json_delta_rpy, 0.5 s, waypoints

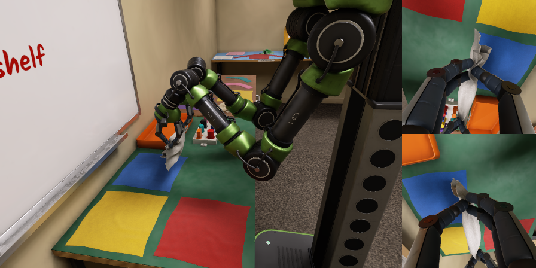R 546 -65 193, 0 0 -100, -100 7 0, 0, tips 0 -10 144, 12 4 146, -12 2 146. L 544 99 189, -1 0 -100, 100 9 -1, 0, tips 0 12 144, 12 -1 146, -12 -2 146. Base. Camera 252 822 614, 22 -86 -46, -98 -21 -6

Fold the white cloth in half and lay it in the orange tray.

{"right": {"position": {"x": 72.2, "y": 0.2, "z": 0.1}, "rotation": {"roll": 0.0, "pitch": -0.3, "yaw": 0.0}, "thumb": {"thumb_x": 0.0, "thumb_y": 3.7, "thumb_z": -1.2}, "index": {"index_x": 0.0, "index_y": -4.7, "index_z": -1.9}, "middle": {"middle_x": 0.0, "middle_y": -2.5, "middle_z": -1.3}}, "left": {"position": {"x": 72.3, "y": 1.0, "z": 0.1}, "rotation": {"roll": 0.0, "pitch": -0.4, "yaw": 0.0}, "thumb": {"thumb_x": 0.0, "thumb_y": -5.2, "thumb_z": -1.9}, "index": {"index_x": 0.0, "index_y": 4.6, "index_z": -2.1}, "middle": {"middle_x": 0.0, "middle_y": 3.7, "middle_z": -1.6}}, "base": {"forward": 0.0, "left": 0.1, "turn_left": 0.0}}
